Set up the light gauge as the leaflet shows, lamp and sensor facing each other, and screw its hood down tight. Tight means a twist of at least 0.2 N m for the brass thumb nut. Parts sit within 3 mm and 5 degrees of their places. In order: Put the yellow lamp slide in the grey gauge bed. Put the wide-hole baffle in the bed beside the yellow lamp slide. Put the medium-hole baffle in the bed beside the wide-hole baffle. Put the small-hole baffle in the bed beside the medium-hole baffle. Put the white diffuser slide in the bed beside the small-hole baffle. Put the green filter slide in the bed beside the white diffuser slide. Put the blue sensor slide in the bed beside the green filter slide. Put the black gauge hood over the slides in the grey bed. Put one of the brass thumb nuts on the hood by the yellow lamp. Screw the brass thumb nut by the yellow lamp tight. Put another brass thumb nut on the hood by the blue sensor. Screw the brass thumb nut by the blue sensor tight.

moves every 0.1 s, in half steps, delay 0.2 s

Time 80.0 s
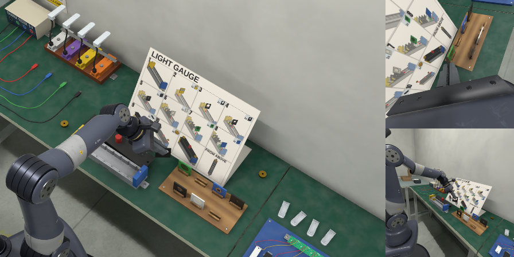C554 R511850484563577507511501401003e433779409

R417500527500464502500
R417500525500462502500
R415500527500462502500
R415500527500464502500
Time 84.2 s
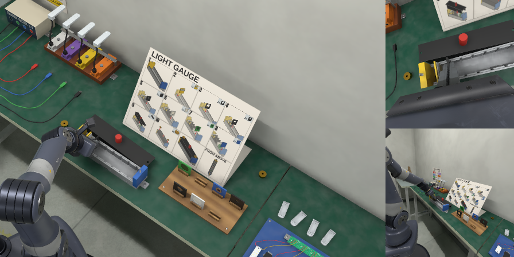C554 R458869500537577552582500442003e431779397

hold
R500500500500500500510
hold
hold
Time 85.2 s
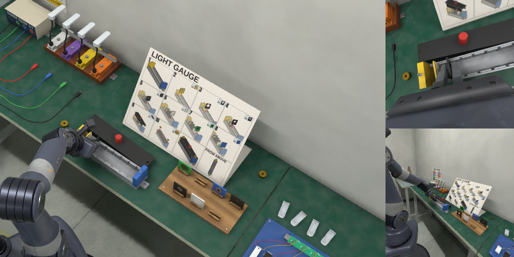C554 R458868500537577552582500442013e431779397

R523442488498526500500
R540460480500532502500
R555480474500536502510
R560494470500538500500
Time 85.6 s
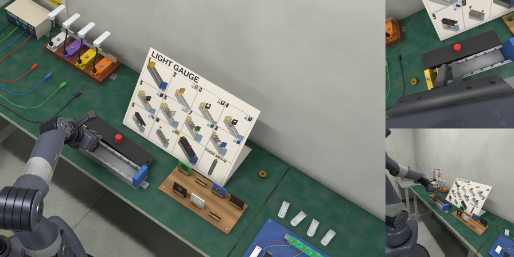C554 R462857498543578546574500432013e431780393

R560500470498538500500
R562502468498538500500
R562502468500538500500
R560502468500538500500
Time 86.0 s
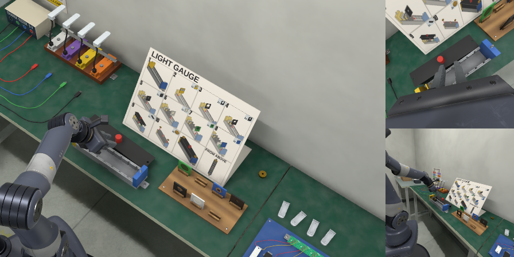C554 R474855492553578532552500415023e430780394

R560502468500538500500
R560502468500538500500
R558502468500538500500
R558502468500538500500
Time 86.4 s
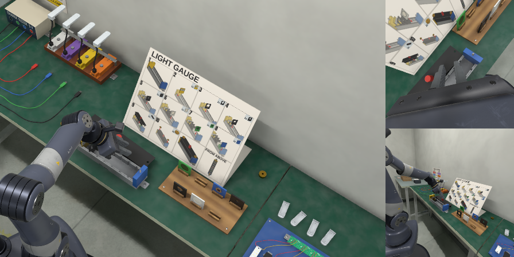C554 R489856485560579514522501403023e430779401

R558502468500538502500
R558502468500538502500
R558502468500538500500
R556502468500536500500
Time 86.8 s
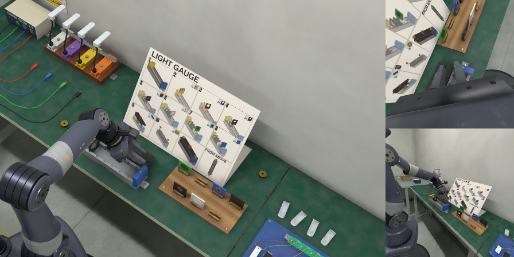C554 R500857479560580499497501400023e432779406

R556500468500536500500
R556500468500538500500
R554502470500538500500
R550506469500536500500
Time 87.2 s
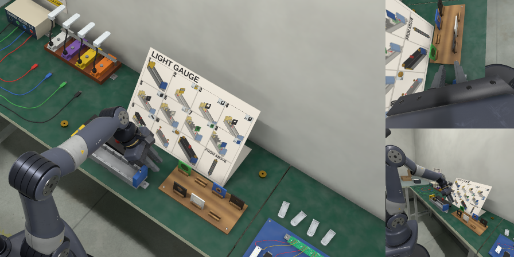C554 R512857472557580482470501405023e436779414

R545510471500534500500
R532514479500526500500
R518514486500516500500
R507508493500508498500
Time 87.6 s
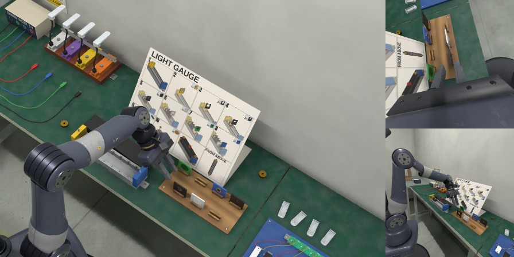C554 R523859466550581468446500416023e443781422

hold
hold
hold
R500500498
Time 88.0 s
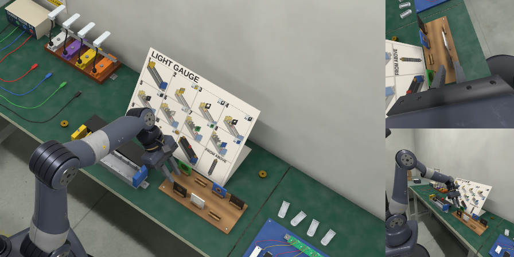C554 R524861465549580466442501419023e446782424

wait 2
R509516491
R518532484
R522538480
R522534482
R518526486
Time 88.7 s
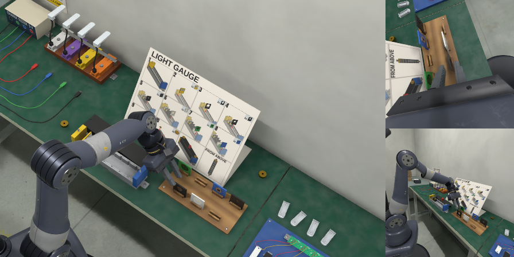C554 R526864463549580466442501419023e447782425

R511518489
R505508494
hold
hold
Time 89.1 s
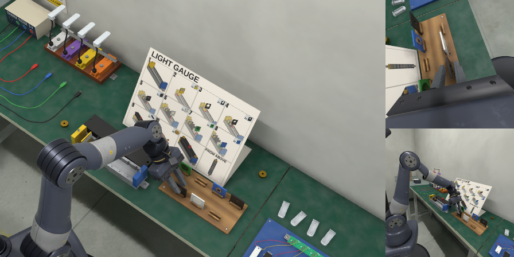C554 R530871460549580466442501419023e450783426

R500498498500500502476
hold
hold
hold
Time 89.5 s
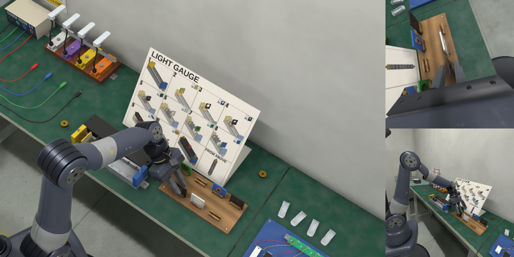C554 R530871460548580465442500419018e450783426

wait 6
R498500498
hold
hold
R498476498500500500500
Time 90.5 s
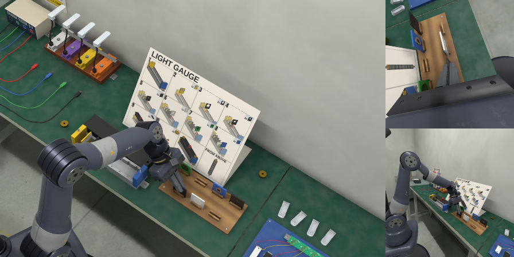C554 R530871460548580466442500419003e450783426

R498450498500498500500
R498434500500486500500
R498434504500474500500
R487438511500466500500
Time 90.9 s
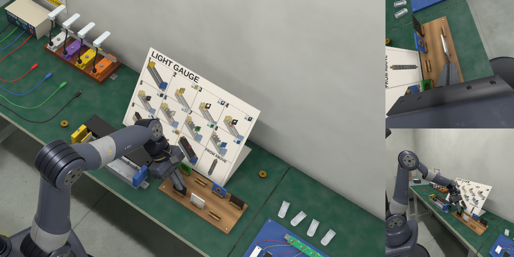C554 R530864460549580467443500418003e447781423

R472448517500464500500
R457464524500464500500
R447482528500464500500
R442494534500464500500
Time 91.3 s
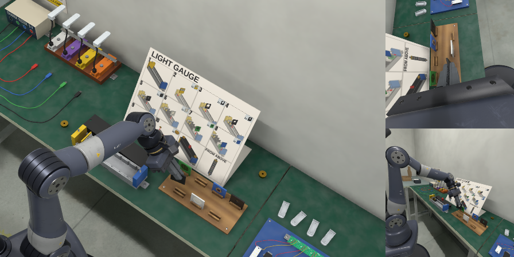C554 R527852463555580478463500407003e440780416

R440498534502464500500
R440500532502464500500
R438500532500464500500
R438500534500464502500
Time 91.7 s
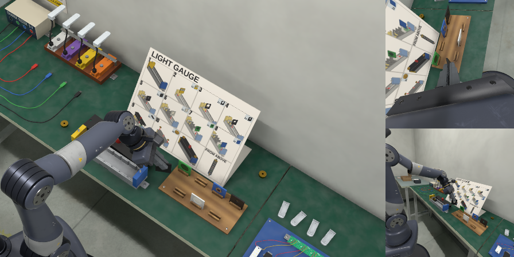C554 R514850470560580494489501401003e432779407

R438500532500464502500
R438500532500462500500
R438500534502464500500
R438500534502464502500
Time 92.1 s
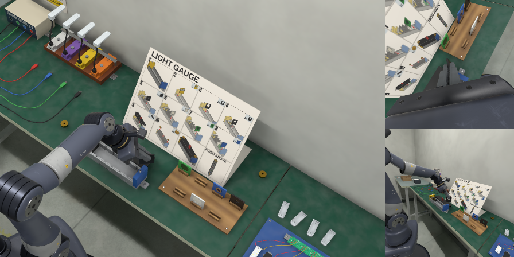C554 R501850477559580510516500401003e428779399

R436500533500462502500
R436500531500464500500
R436500531500464500500
R436500531500464502500
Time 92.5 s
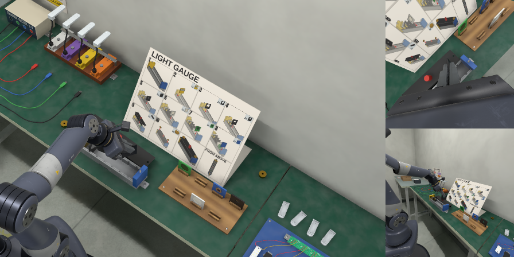C554 R487850484554580526543501410003e426780393

R436502531500462502500
R440512532500464502500
R445522528502466500500
R464538516502470500500
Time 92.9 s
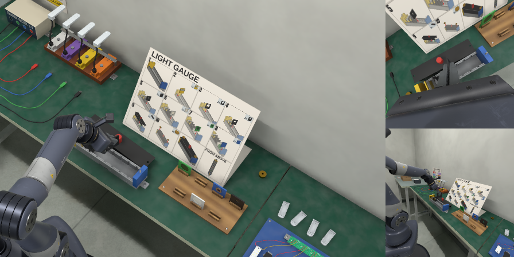C554 R473850491545580539566500424003e427781388

R483544506500478502500
R496538502500488502500
R498528500
R500514498
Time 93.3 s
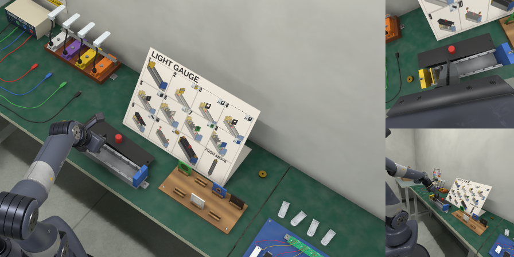C554 R465857495535580548580501440003e428781389

hold
hold
hold
hold
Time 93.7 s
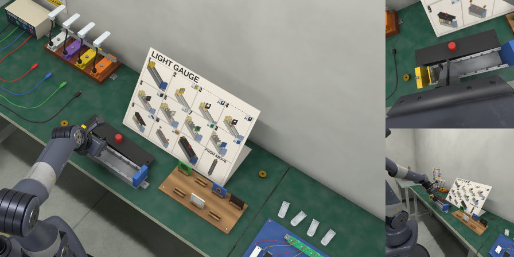C554 R464861495534580549581501442003e428780390

hold
hold
R502500500
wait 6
R500506500
R500512500
R502514500500498498500
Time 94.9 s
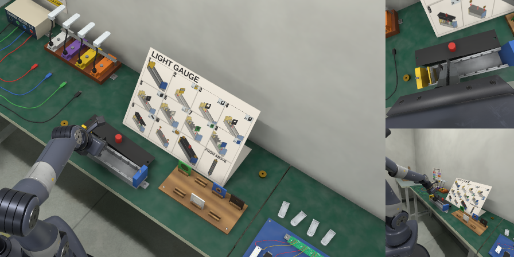C554 R465861495534580549581501442003e428780391

R502514500
R500516498
R500518498
R500520500
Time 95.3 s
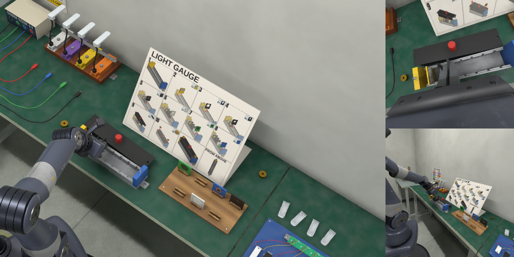C554 R465865496535580550582500442003e429780393

R500518500
R500514498
R500510498
hold
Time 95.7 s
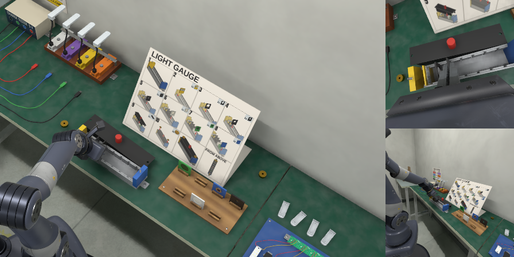C554 R465868496535580549582500442003e429780394

R500502500
hold
hold
R500500498500500500510
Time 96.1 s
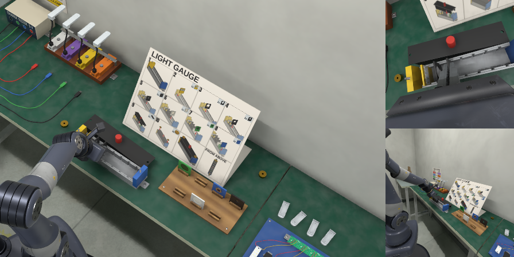C554 R465870496535580549582500442003e429780395

hold
hold
hold
hold
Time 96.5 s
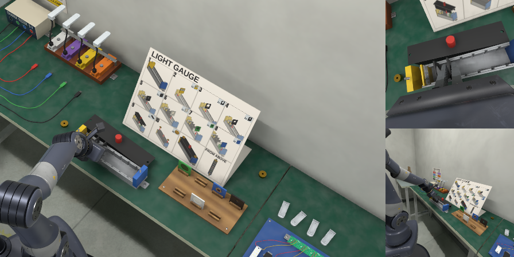C554 R464870496535580549582500442013e429780395

hold
R502470500
R506442499500502500500
R523430492500514500500
R546436485500526500500
R571462475502534498500
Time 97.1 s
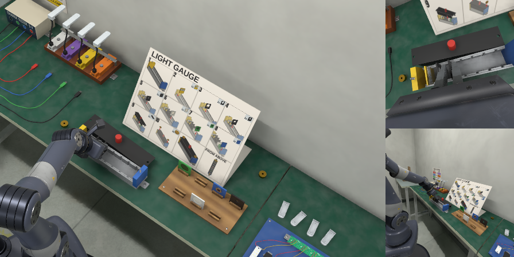C554 R466862495536580549581500441013e428780391

R590488469502538498510
R596500466502540498500
R596504466500540498500
R596504466500540498500
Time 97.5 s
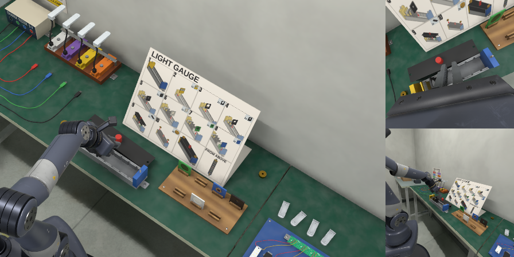C554 R482855490547579539563501422019e426780393

R598502464500540496500
R594502464500538496500
R596504464500540496500
R596504464500540496500
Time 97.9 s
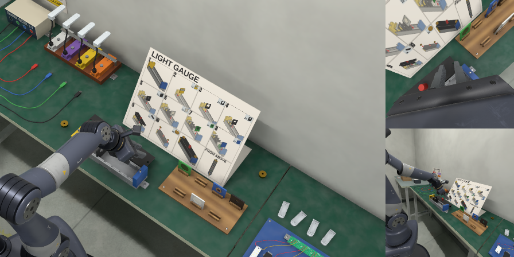C554 R499856484556579526541501409023e428779399

R594502464500540496500
R592502464500540496500
R594504464500538496500
R594504464500538496500
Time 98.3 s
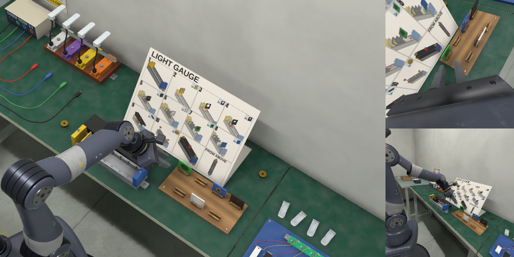C554 R520856476563577508513501401023e434779410

R592502464500540498500
R590502465500540498500
R590504465498538496500
R590504463498538496500
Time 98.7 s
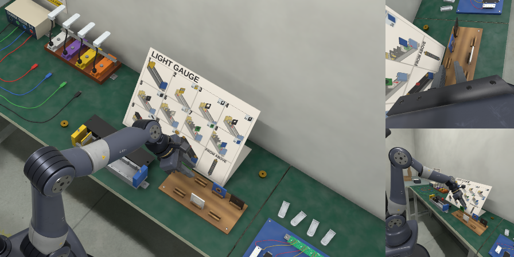C554 R543857467563577488480501402023e449782422

R588502465498538496500
R574506470498532498500
R559510474498526498500
R539512478500520498500
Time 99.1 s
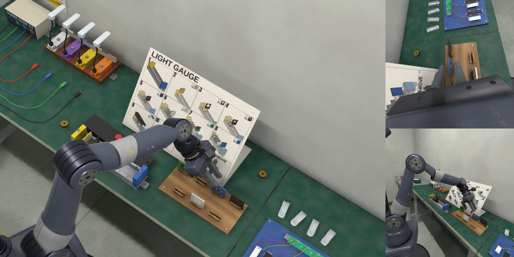C554 R560858461559575471456501410023e461786429

R520514486500512498500
R507508493500506498500
hold
R498498498
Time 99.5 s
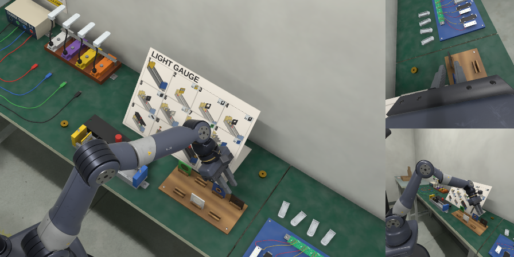C554 R569861456554575462442501418023e470792433

hold
hold
hold
hold
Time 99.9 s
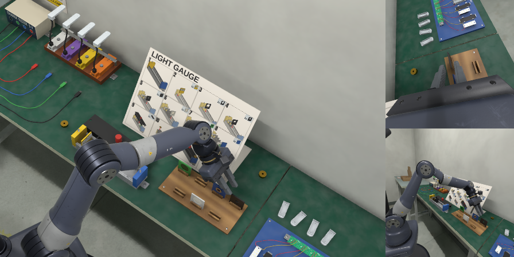C554 R569861456555575462442501419023e470792433

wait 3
R509514491
R520530482
R524536478
R522532480
R518526486
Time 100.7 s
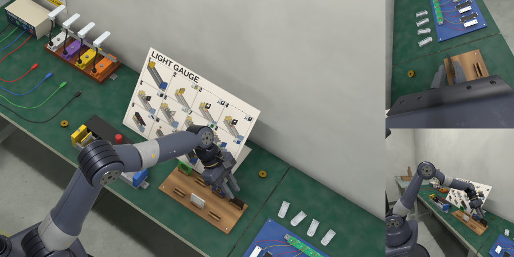C554 R573866453554575462442501419023e473793433

R511516489
R507508495
hold
hold
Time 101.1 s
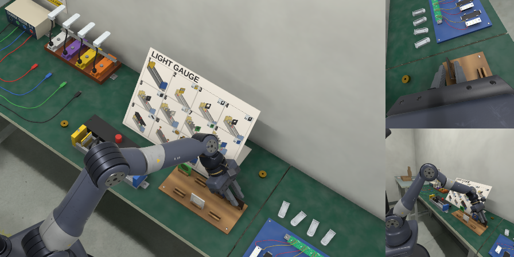C554 R576871451554575462442501419023e476795433

R498498498500500500476
R498498498
hold
hold
hold
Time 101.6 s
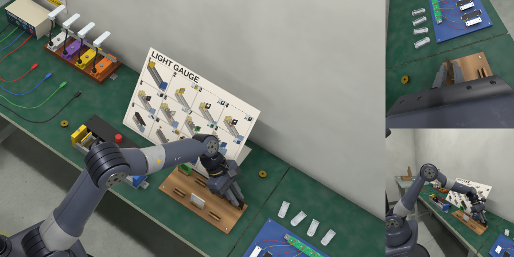C554 R576871451554575462442501419009e476795433

hold
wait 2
R498474498
R498446500500498500500
R496424502500486500500
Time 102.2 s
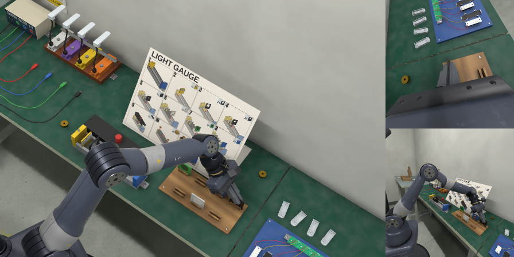C554 R576870451554575462442501419003e476794433

R487420507500474500500
R462432516500468500500
R433452527500464500500
R414474533500462500500
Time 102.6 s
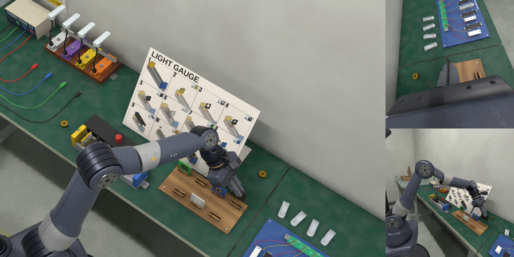C554 R575856452558575467450501413003e470790429

R406490534500462500500
R406500534500464500500
R404500536502464502500
R406500536502464502500
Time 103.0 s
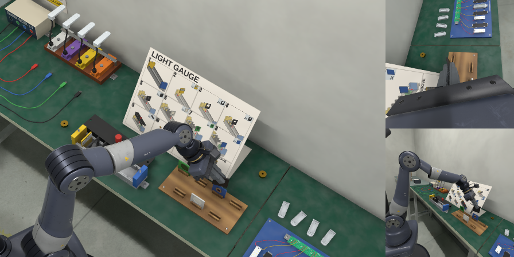C554 R558850459565574484476501403003e453782421

R404500536500462502500
R404502536500462502500
R404500536502462500500
R404500536502464500500
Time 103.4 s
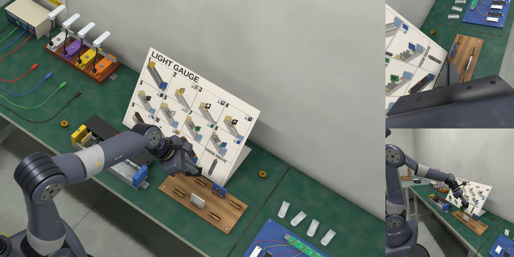C554 R534850468567574505507501400003e434779409

R404500536500462502500
R403500538500462502500
R403500538500462502500
R402500536500462502500
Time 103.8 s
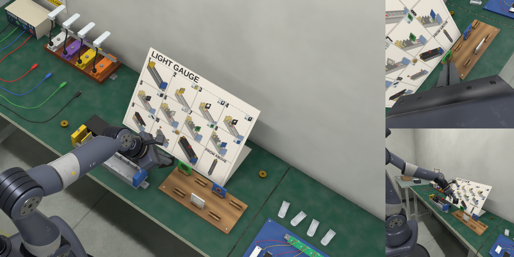C554 R516850475564574522531501405003e427779401

R402500536500462502500
R402500536500464500500
R404502536500464502500
R408510534502464502500
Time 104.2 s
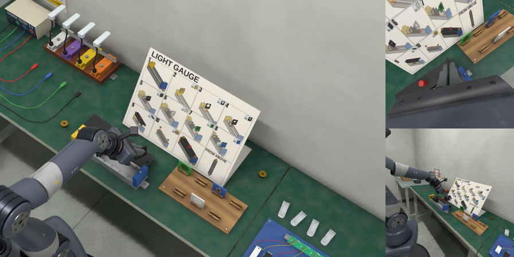C554 R494850483555574538557500418003e422781390

R418522531502466502500
R446536520500472502500
R475546509500482502500
R494542503500490502500
